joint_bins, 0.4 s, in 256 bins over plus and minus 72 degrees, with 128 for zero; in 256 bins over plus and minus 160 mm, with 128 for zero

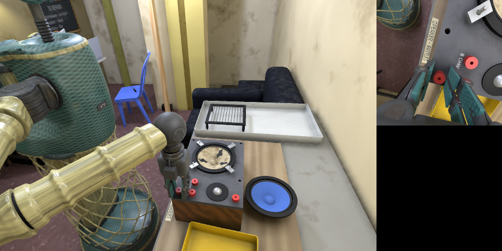R joints 86 60 95 118 -91 -93 -37, 649 -266 1018, 0 0 -100, 100 8 0, 30. Torso joints 699. Base. Camera 854 -664 1551, -30 78 -56, 95 31 -8

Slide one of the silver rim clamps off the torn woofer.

130 128 128 128 130 126 128 67 128 128 128 128
